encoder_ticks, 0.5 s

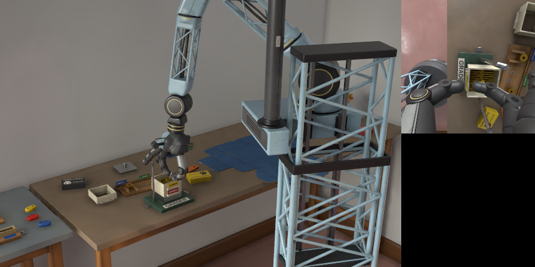R joints -65 43 5 129 9 1 34, 215 483 116, -2 13 -99, 90 43 4, 15, tips 0 -20 158, 30 124 157, 0 18 160, -30 125 157. Torso joints 628. Base. Camera -1707 789 1078, 90 -20 -38, -21 -98 0
1304,2541,2109,3520,2154,2059,2433,15,0,-20,158,30,124,157,0,18,160,-30,125,157,628,0,0,2048

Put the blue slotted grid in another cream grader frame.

1307,2486,2106,3529,2149,2108,2426,18,0,-22,158,30,124,157,0,20,160,-30,124,158,628,0,0,2048
